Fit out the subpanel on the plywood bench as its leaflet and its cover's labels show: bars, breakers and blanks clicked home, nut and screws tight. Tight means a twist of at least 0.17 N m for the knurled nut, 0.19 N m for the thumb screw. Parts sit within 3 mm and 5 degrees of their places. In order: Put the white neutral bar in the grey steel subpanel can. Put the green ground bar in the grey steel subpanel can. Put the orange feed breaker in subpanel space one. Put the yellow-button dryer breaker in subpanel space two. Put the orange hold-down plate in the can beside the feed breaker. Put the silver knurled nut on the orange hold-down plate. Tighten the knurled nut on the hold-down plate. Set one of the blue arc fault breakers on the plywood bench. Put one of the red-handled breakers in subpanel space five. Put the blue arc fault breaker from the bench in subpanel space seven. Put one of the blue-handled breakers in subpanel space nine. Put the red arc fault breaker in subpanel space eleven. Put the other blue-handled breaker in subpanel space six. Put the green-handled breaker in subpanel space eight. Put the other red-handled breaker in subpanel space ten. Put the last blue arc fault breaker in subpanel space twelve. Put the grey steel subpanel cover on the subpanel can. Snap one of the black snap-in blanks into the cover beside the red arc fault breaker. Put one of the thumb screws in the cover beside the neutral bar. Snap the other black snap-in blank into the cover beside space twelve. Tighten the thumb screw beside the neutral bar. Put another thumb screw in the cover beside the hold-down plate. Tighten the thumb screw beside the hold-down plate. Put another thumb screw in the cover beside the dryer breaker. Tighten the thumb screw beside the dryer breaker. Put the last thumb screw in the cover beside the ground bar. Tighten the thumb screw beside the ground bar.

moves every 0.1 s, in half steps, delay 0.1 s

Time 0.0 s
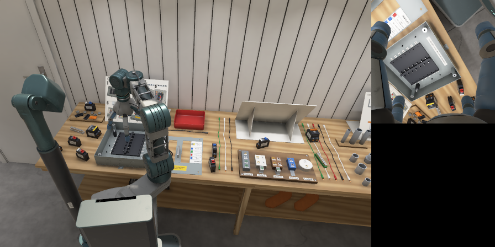C541 R435711490500600500401500489160t500407658i593500658m500593658r407500658e477655436

hold
R500494500
R500480500e500482500
R500464500e500464500
R500454500e500454500
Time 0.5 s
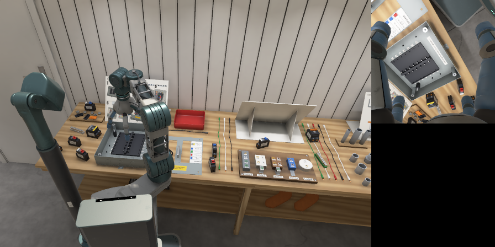C541 R435707490500600500401500489160t500407658i593500658m500593658r407500658e477651436

R500458500e500458500
R500472500e498472499
hold
hold
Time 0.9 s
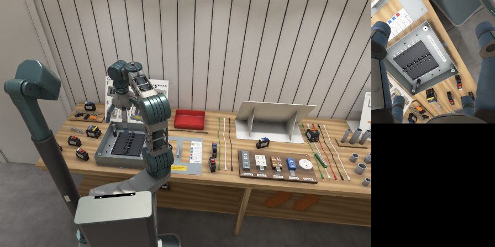C541 R435701490500600500401500489160t500407658i593500658m500593658r407500658e477645436

hold
hold
hold
B499500504
B497500513
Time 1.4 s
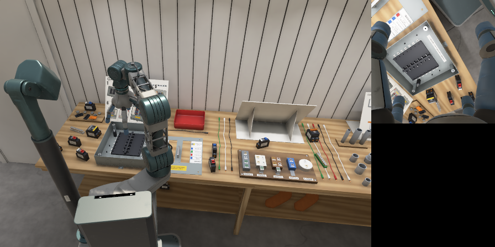C541 R435701490500600500401500489160t500407658i593500658m500593658r407500658e476645436

B495500524
B493500535
R498500499 B491500544
B489499553
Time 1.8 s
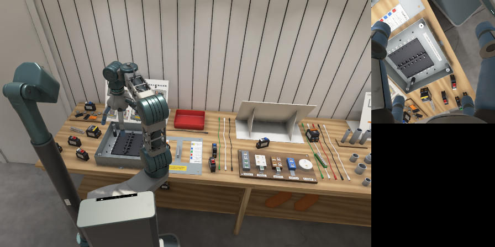C541 R427702486500600500402500481160t500407658i593500658m500593658r407500658e473645436

R498498499 B487499560
B485499566
B484499571
B484499575
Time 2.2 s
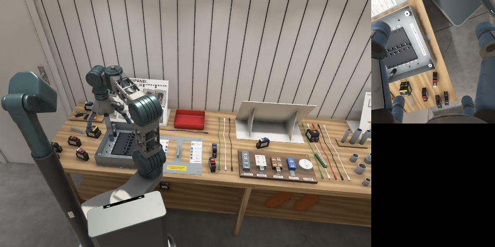C541 R411701475500600500407500462160t500407658i593500658m500593658r407500658e465645434

R498500499 B484499577
B483499578
B483499578
B484499576
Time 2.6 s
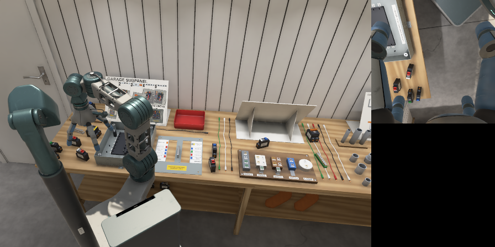C541 R395702457500600500419500442160t500407658i593500658m500593658r407500658e457645430

B484499573
B485499567
B487499561
R500500503 B489499553
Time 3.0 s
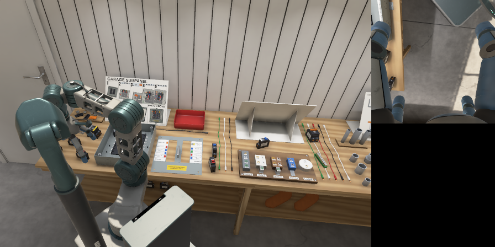C541 R384701437500600500433500425160t500407658i593500658m500593658r407500658e451645424

B490499545
B492499535
B494499525
B497500514
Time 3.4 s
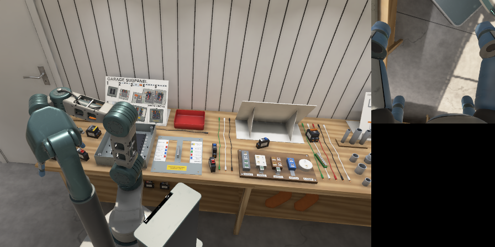C541 R380701424500600500444500417160t500407658i593500658m500593658r407500658e448645421

R500500503 B500500503
B503500493
B506499483
B509499473
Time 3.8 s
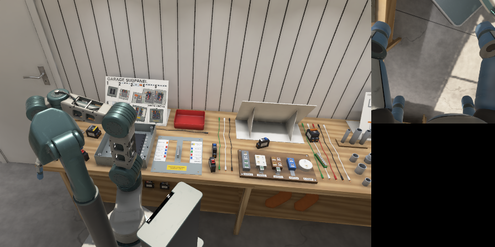C541 R380701425500600500444500417160t500407658i593500658m500593658r407500658e448645422

B513499465
R502502501 B517499457
B520499448
B523498441
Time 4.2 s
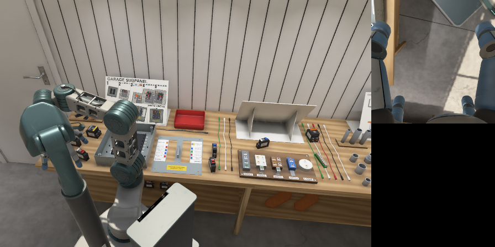C541 R382701438500600500434500425160t500407658i593500658m500593658r407500658e450645427

R502500501 B525498435
B526498432
B528498428
B529498424
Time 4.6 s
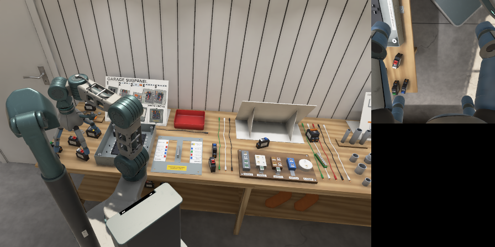C541 R389701460500600500420500440160t500407658i593500658m500593658r407500658e453645436

B530498422
B530497422
B529497423
B528498427
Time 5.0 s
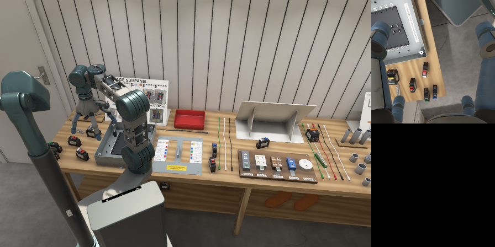C541 R402702484500600500408500461160t500407658i593500658m500593658r407500658e458645445

B527498431
B525498434
B522498439
B520498447
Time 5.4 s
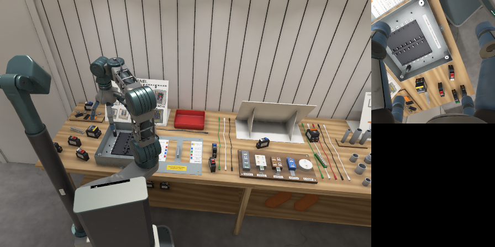C541 R418702502500600500402500482160t500407658i593500658m500593658r407500658e465645451

B517498455
B514499464
R498498499 B510499473
B506499481
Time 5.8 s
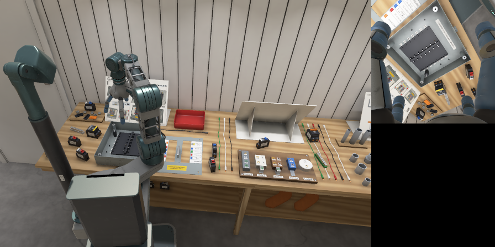C541 R430702511500600500400500494160t500407658i593500658m500593658r407500658e469645455

B503499490
hold
hold
R485506509500502500500t500503500i497500500m500497500r503500500e479506491 B500500500
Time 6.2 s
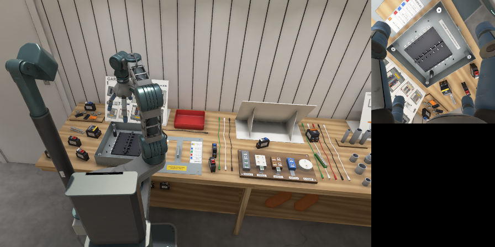C541 R432701512500600500400500497160t500407658i593500658m500593658r407500658e469645455

R472514516500504500500t500512500i488500500m500488500r512500500e454514484
R461520517t500512500e437518483
R464514513501504498500t500511499i489500499m500489499r511500499e436516487
R467510509501506498500t500511499i490500499m500490499r510500499e445510495
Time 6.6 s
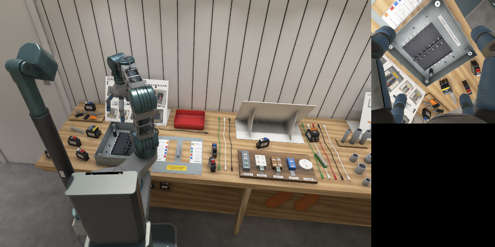C541 R426706516500600500400500499145t500418658i582500658m500582658r418500658e458648453

R451520520500506500500t500512500i489500500m500489500r511500500e453500517
R427536534500508500500t500513500i488500500m500488500r512500500e454490542
R412548543501510498500t500506500i489500500m500489500r511500500
R407552543501512498500t500505500i495500500m500495500r505500500
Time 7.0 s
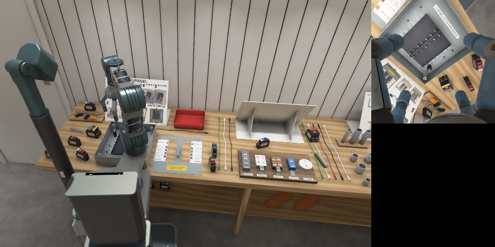C541 R414712521500600499400500504117t500433657i570500658m500570658r430500658e448647461

R407552543502512501500t500501500i499500500m500499500r501500500
R408552545502512501500t500509500i489500500m500489500r511500500
R408552545502512501500t500502500i498500500m500498500r502500500
R407552543502510501500t500509500i486500500m500486500r514500500
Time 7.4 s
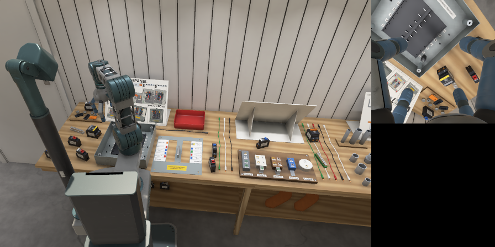C541 R394723530501600499401501513104t500439657i562500658m500562658r438500658e433645475

R408550545502510501500t500497500i503500500m500503500r497500500
R408550545502512501500
R408552545502512501500
R408552545500512503500
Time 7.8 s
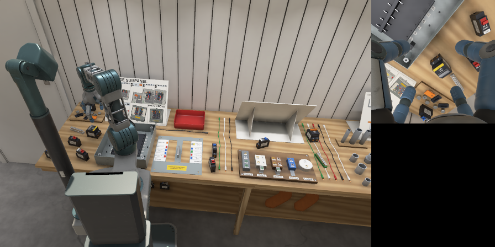C541 R374733540501600498402501522105t500438657i562500658m500562658r438500658e415649489

R407552546500512503500r499500500
R407552546500510503500
R407552543500510503500
R408552545500512503500
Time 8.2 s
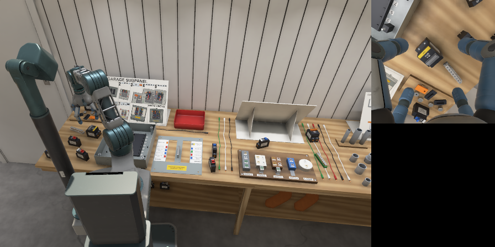C541 R355744549500600497404501529107t500437657i563500658m500563658r437500658e398659501

R410552546500512503500
R411552544500512503500
R426556535499510502500
R449560526
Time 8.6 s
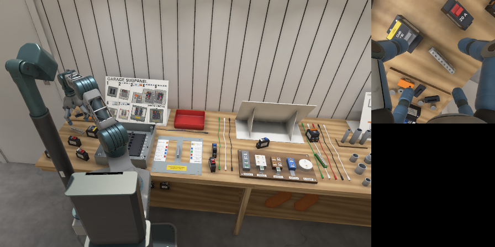C541 R336755558499600496407501538107t500437657i563500658m500564658r437500658e382676510

R472566516500502503500
R489568507
R499552502
R500524500
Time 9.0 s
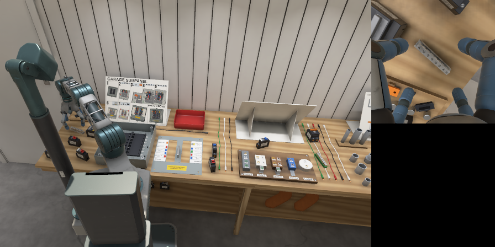C541 R331769561499600495408501539107t500437657i563500658m500564658r437500658e378684513

hold
R500500500
hold
R497510500
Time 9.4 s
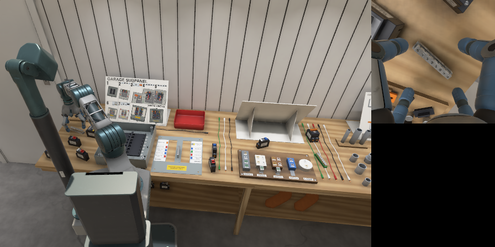C541 R331771561498600495408500539107t500437657i563500658m500564658r437500658e378684513

R494526501
R493536502
R496532502
R499526502
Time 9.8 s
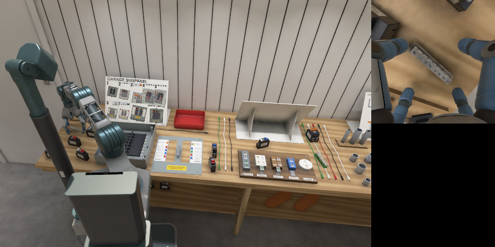C541 R329777561498600495408500539107t500437657i563500658m500564658r437500658e377688514

R500526500
R500518500
R500508500
hold
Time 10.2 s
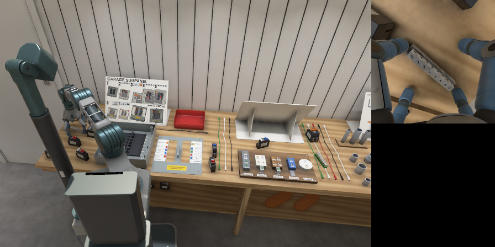C541 R329781561498600495408500539107t500437657i563500658m500564658r437500658e376690515

R503500500t500501500i499500500m500499500r501500500
Rt500511500i489500500m500488500r511500500
Rt500510499i485500499m500485499r515500499
Rt500504500i496500500m500496500r504500500
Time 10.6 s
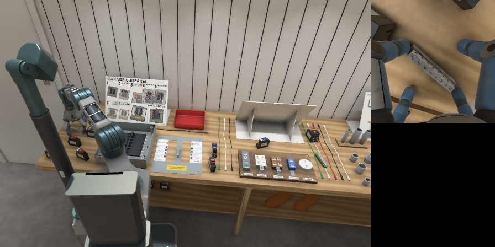C541 R330781561498600495408500539093t500444657i555500658m500557658r445500658e376690515

Rt500502500i498500500m500498500r502500500
R500500500t500508500i493500499m500490499r507500499
Rt500507499i492500499m500491499r508500499
Rt500507499i492500499m500489499r508500499
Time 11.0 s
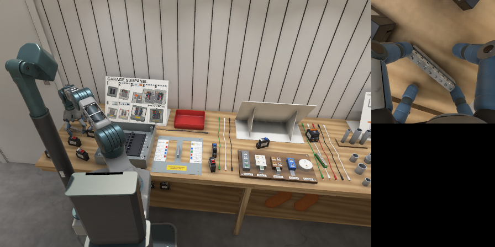C541 R330781561498600495408500539092t500445657i549500657m500556658r451500657e376690515

Rt500509499i493500499m500486498r507500499
Rt500510499i493500499m500485498r507500499
Rt500511499i493500499m500483498r507500499
R500496500t500512499i494500499m500482498r506500499
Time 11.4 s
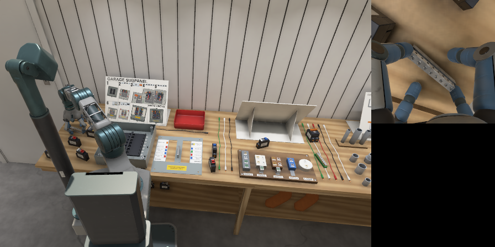C541 R330781561498600495408500539091t500446657i541500656m500556657r459500656e376690515

R500490500t500513498i495500499m500480497r505500499
R500480500t500510499i499500500m500483498r501500500
R500470500t500508499i505500501m500487498r495500501
R500456500t500506500i507500502m500489499r493500502
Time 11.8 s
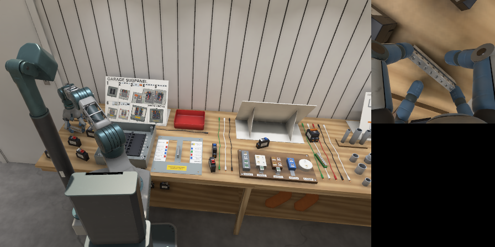C541 R329777561498600495408500539091t500446657i539500655m500556658r462500656e377688514

R500444500t500505499i508500501m500491499r492500501
R500452500t500504500i507500501m500492500r493500501
R500476500m500493500
Rt500504500i504500501m500494500r496500501
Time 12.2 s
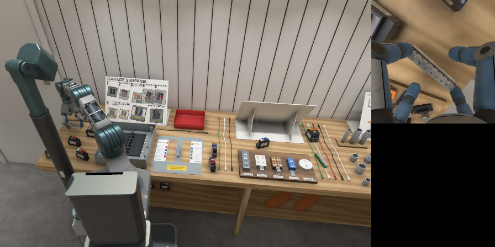C541 R329768561498600496408500539092t500446658i547500657m500557658r453500657e378684513

Rt500506499i499500500m500491499r501500500
Rt500508499i495500499m500486498r505500499
R504476498500502500500t500509499i493500499m500484498r507500499
R511438496t500508499i495500499m500486498r505500499
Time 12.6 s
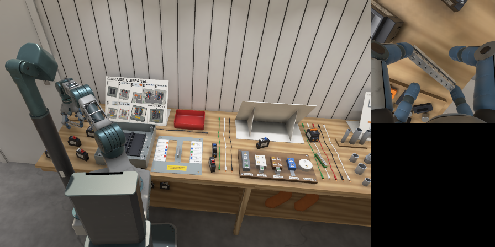C541 R330767561498600495408500540091t500446657i544500657m500556658r456500657e378684513

R537432486500510500500t500507499i501500500m500489499r499500500
R571462472500522500500t500505499i504500500m500491499r496500500
R596490464500530500500i505500501m500492499r495500501
R605498461498532499500t500504500i505500501m500493500r495500501
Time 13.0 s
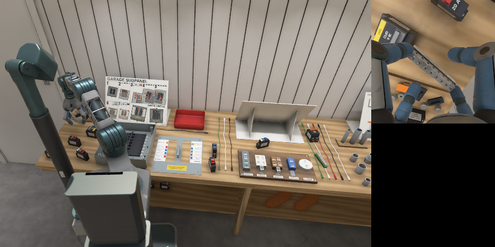C541 R343758556497600497415499552091t500446657i546500657m500557658r455500657e389668508

R605498458498532499500m500493499
R603500457498532499500t500505500i500500499m500491499r500500499
R605500458498532499500t500508499i496500499m500487498r504500499
R604500460498532499500t500510499i493500499m500485498r507500499
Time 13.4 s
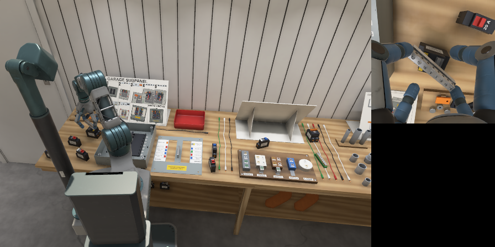C541 R365758548496600498430499571091t500446658i547500657m500556658r453500657e405656500

R604500460498530499500i493500499m500484498r507500499
R602498459498530499500t500509499i497500500m500486499r503500500
R604498460498532499500t500507499i502500500m500489499r498500500
R604500460498532499500t500506499i505500501m500491499r495500501
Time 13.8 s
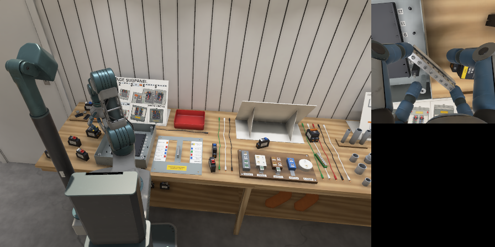C541 R387758539496600499448499586091t500446658i542500656m500556658r458500656e419649491

R604500460497532500500t500505499i506500501m500492499r494500501
R604498460497532500500t500504500i505500501m500493500r495500501
R604498460498532499500
R602500461498530499500m500492499
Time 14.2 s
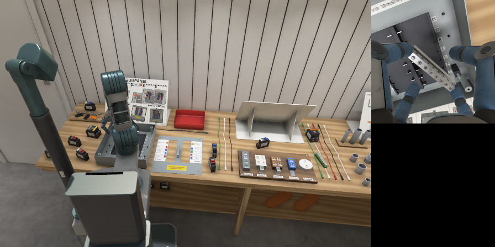C541 R409758530495600500470499595092t500446658i548500657m500557658r452500657e432646480

R593500464498528499500t500507499i497500499m500488498r503500499
R578500470498524499500t500509499i494500499m500486498r506500499e547498463
R567500474498522499500i494500499m500486498r506500499e567500474
R575500473497522500500t500508499i497500500m500487499r503500500e588500476
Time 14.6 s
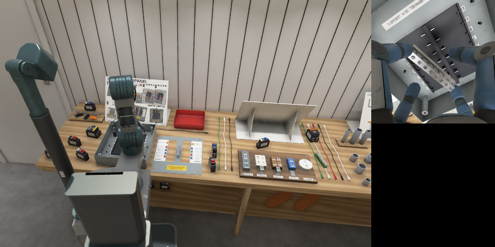C541 R427758524495600500489499599091t500446658i544500656m500556658r456500656e444645471

R591500465499526502500t500507499i501500500m500490499r499500500e599500466
R590506464499528502500t500505499i504500500m500491499r496500500e585498468
R572518470499522502500i505500500m500492499r495500500e558500485
R545536482499514502500t500504500i505500501m500493500r495500501e533502513
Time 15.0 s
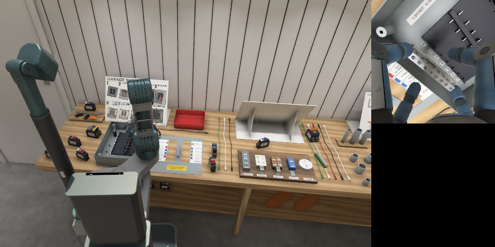C541 R445760517494600501507500600091t500446657i546500656m500556658r454500656e461645465

R519554492t500505500i502500501r498500501e510506542
R504564498t500508499i497500500m500488499r503500500e498512560
R499566502t500510498i491500498m500483497r509500498e496518563
R500550500e495518547
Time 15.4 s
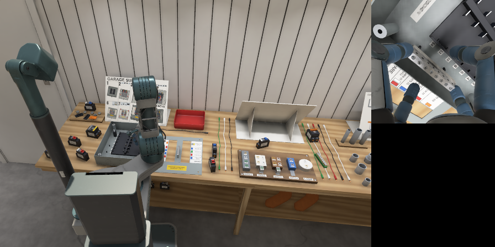C541 R447773516494600500510500600091t500446657i545500657m500557658r455500657e462648477

R501524498t500507499i498500499m500487498r502500499e497510520
Rt500506500i503500501m500490499r497500501e500502503
Rt500505500i506500501m500491499r494500501
Rt500505500i506500501m500492499r494500501
